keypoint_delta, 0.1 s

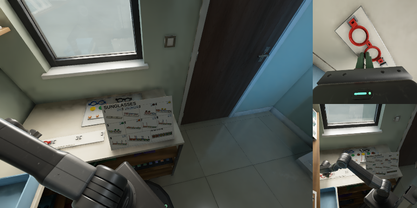R -734 751 359, 0 100 0, 33 0 94, 5. Base. Head -46 45. Camera 777, 0 71 70, 100 0 0

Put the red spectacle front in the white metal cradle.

R500501500496500490504500510 B500500500
